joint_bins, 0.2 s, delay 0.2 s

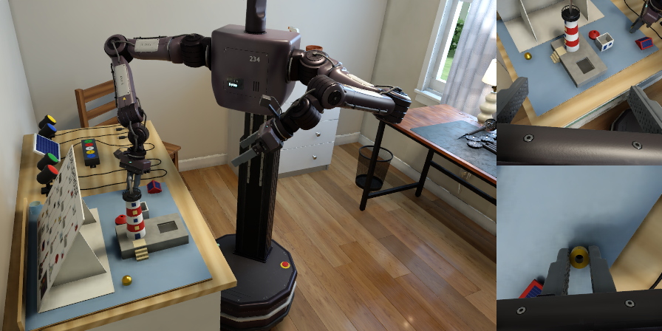R joints 74 82 -120 118 -33 -30 -61, 358 -353 35, 28 -4 -96, -14 -99 0, 20. L joints 68 66 -54 112 -63 23 -118, 491 128 364, 17 -75 -63, -98 -19 -4, 110. Torso joints 809. Base. Camera 1403 462 879, -82 -28 -50, -35 94 5

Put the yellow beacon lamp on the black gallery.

138 139 139 141 104 131 134 35 128 128 128 128 128 128 128 255 128 128 128 128
